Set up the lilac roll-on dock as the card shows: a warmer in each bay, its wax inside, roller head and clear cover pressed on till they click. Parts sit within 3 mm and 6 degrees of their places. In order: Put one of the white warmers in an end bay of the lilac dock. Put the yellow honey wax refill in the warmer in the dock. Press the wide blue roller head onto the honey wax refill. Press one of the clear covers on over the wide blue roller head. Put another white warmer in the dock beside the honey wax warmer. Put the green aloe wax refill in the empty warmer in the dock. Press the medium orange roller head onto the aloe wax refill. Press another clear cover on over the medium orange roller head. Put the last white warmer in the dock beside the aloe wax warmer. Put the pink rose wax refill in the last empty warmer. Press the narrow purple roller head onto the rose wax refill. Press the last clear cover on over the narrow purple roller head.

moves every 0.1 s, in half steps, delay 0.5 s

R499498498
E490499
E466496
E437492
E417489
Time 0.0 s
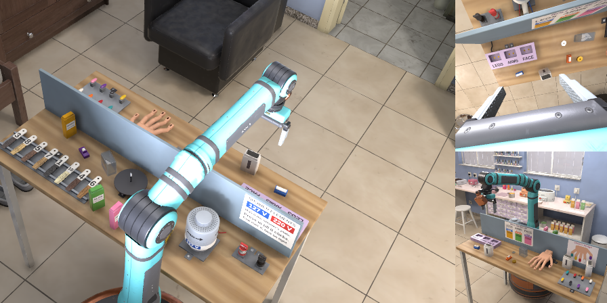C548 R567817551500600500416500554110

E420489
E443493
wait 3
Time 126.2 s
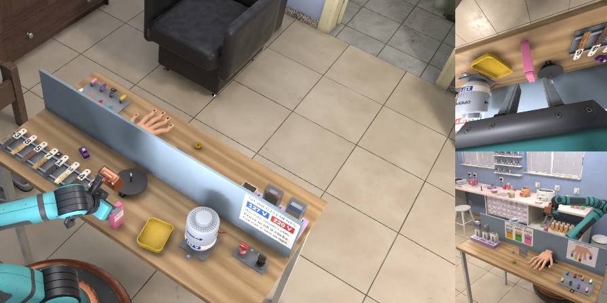C548 R453863505538576552419500559044

R506516505
hold
hold
R503500500500500500486
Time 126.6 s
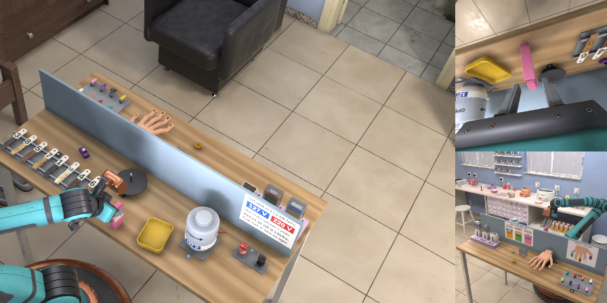C548 R455870507537577553419500558044

hold
hold
hold
R503500500500500500487
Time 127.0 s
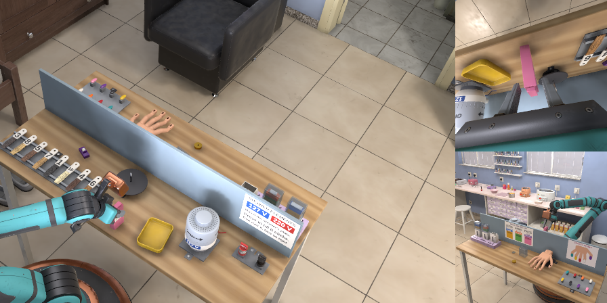C548 R455873508537576553419500558044

hold
hold
hold
hold
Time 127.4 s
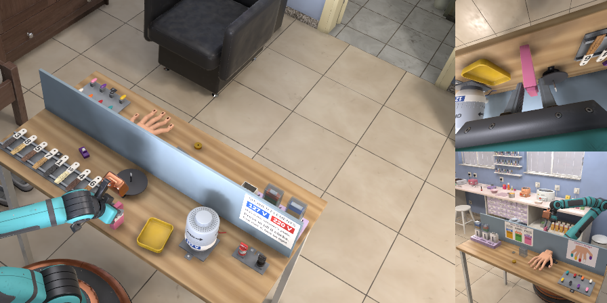C548 R456873508537576553419500558030

R502494499
R502488499
R502472499
R503462500
R503456500
R503460500
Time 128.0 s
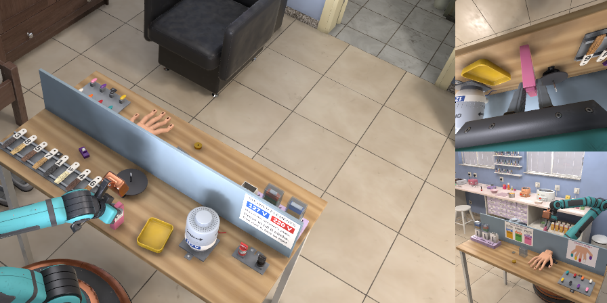C548 R456873508538576552419500558022

R502472499
hold
hold
R503498500
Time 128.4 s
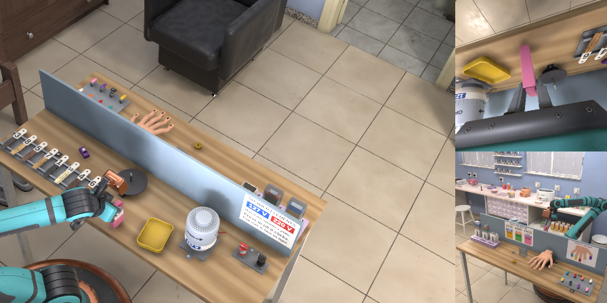C548 R456870508538576552419500558022

hold
hold
R515474504500506500500
R534448510500512500500
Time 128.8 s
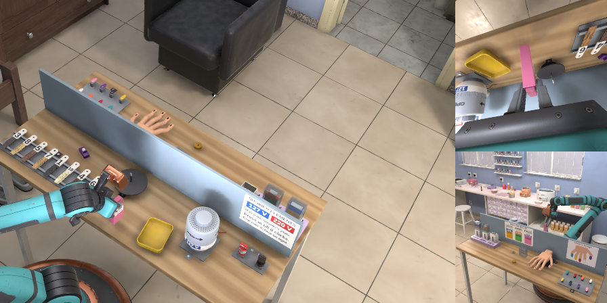C548 R456865508538576552419500558022

R566420519500524500500
R593406527500534500500
R616398535502542499500
R627396539503548497500
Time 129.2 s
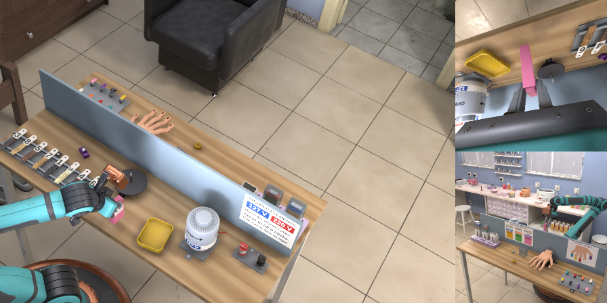C548 R456865508538576552419500558022

R632398540503550497500
R634398540503552497500
R637402540502554497500
R639406542501554494500
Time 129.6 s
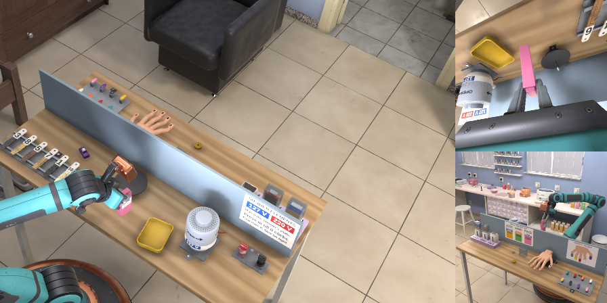C548 R464854511543577548426500567022

R642416544501556494500
R644422545500556494500
R646434548502556494500
R649448548501556494500
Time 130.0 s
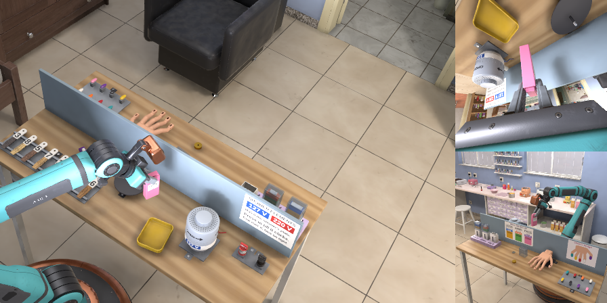C548 R485837517555576534447500585022

R650470548501558496500
R651492547500560498500
R644524541500560500500
R636552533500558502500
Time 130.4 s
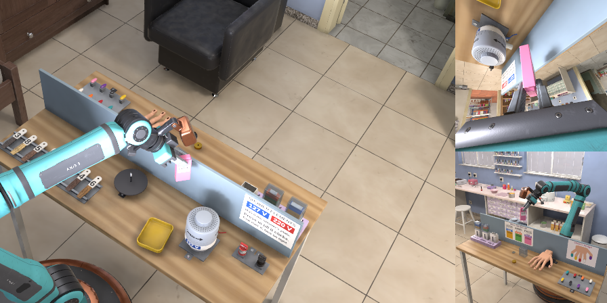C548 R509823524565575516477500597022

R620580520501554504500
R605598511502550506500
R582602504502542506500
R559598500502532504500
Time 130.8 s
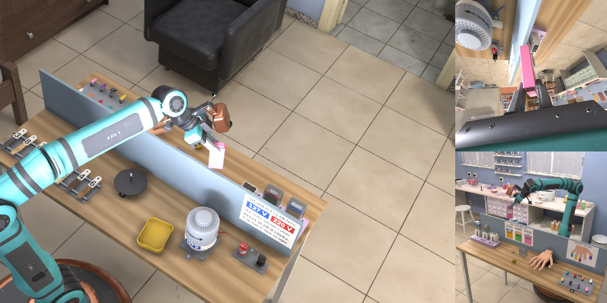C548 R534816533568573494510499600022

R536580499501520502500
R518562499501512502500
R506536499
R500516500
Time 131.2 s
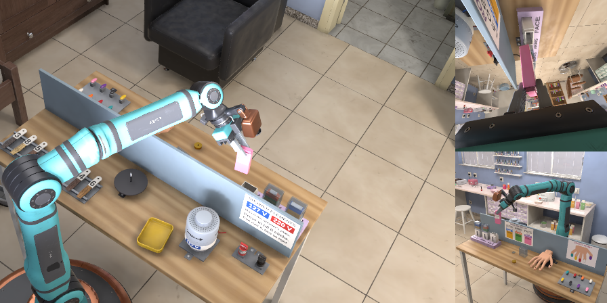C548 R556828538560575473541500591022

R497502499
hold
hold
hold
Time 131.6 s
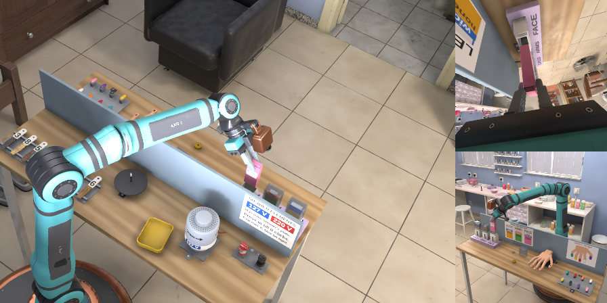C548 R564843538554576465554500584022

hold
R493496500
R493494500
R493494500
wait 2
R496504498
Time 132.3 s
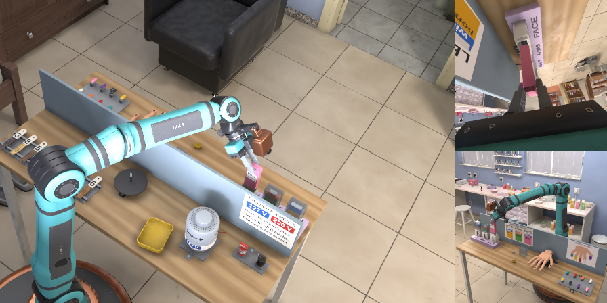C548 R565845538553577465555500583022

R498512497499498498500
R498516497
R499516498
R497514499
R497514499
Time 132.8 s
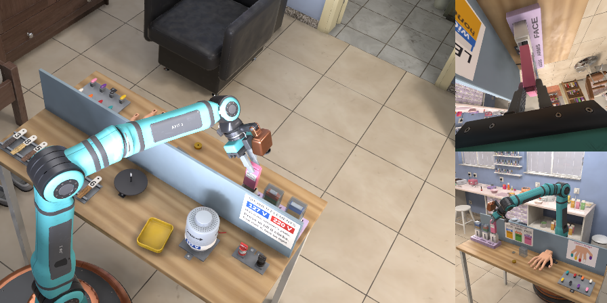C548 R564845538553577465555500583022

R497522499
R497534499500500500500
R497552499
R497564499
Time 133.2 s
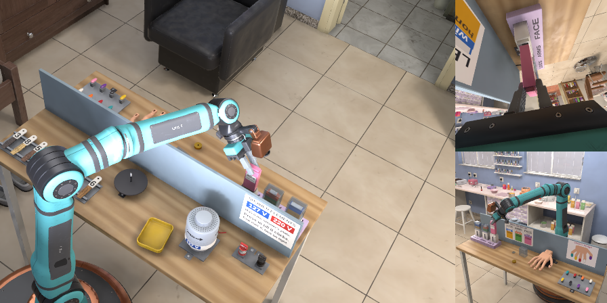C548 R564848537554576465554500584022

R497568499
R497562499
R497548499
R497532499
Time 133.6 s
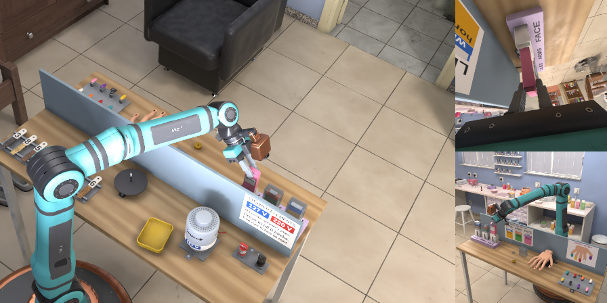C548 R564852537554576465554500584022

R496516498
hold
hold
hold
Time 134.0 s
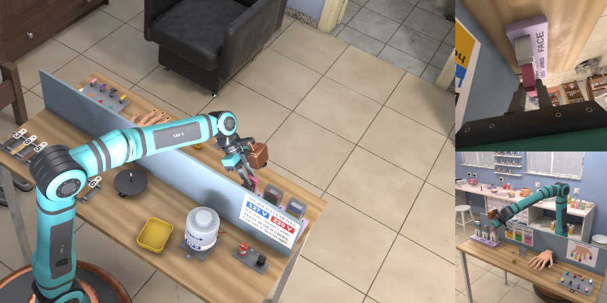C548 R564863537554576465554500584022

R497500499500500500514
hold
hold
hold
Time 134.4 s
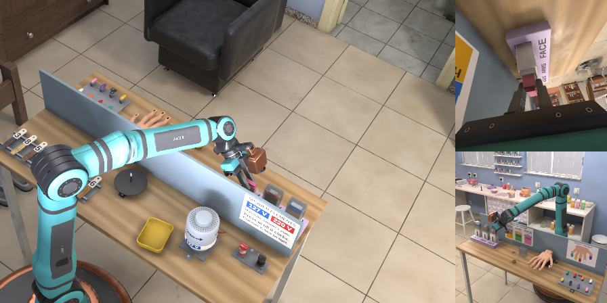C548 R564867537554576465554500584022

hold
hold
R500496500500500500493
hold
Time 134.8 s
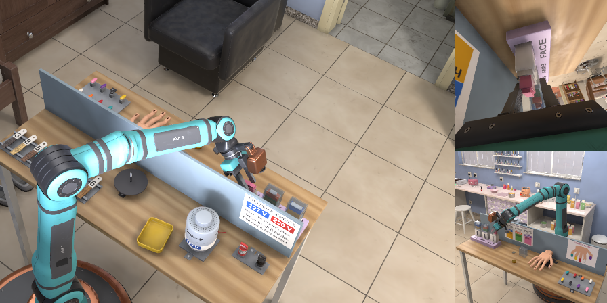C548 R564867537554576465554500584036

R498494501500500500488
hold
hold
hold
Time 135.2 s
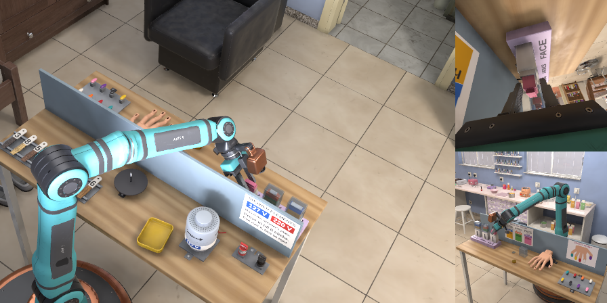C548 R564868537554576465554500584036

R497496499500500500512
hold
hold
hold
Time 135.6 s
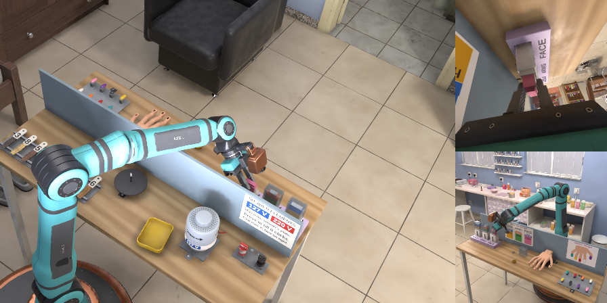C548 R564867538554577465554500584024

hold
hold
R492476503
R487452506
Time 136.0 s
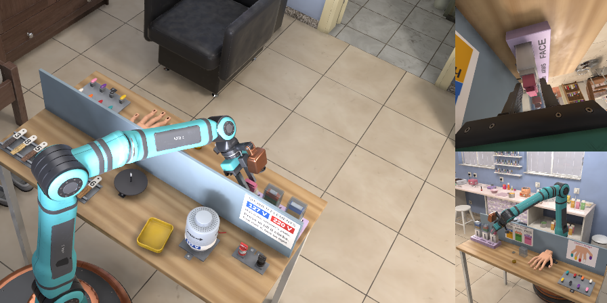C548 R564867538554577465554500584036

R476428511500496500500
R463418517499488498500
R440416524499470498500
R414420532498452497508
R390426537500434496500
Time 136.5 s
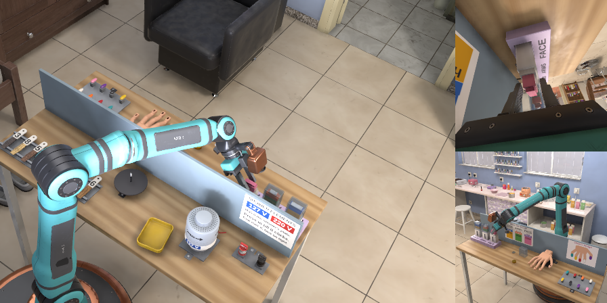C548 R564867538554577465554500584036

R374432542500424496500
R364440540501418497500
R357448538501416498500
R351460533502416498500
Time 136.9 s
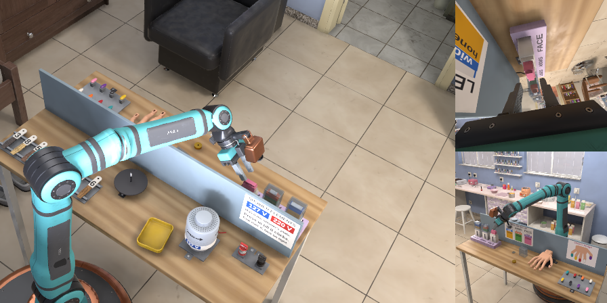C548 R559855540556576468549501587036

R346470528502416500500
R341484526502416500500
R337494524502416500500
R333508525502416501500
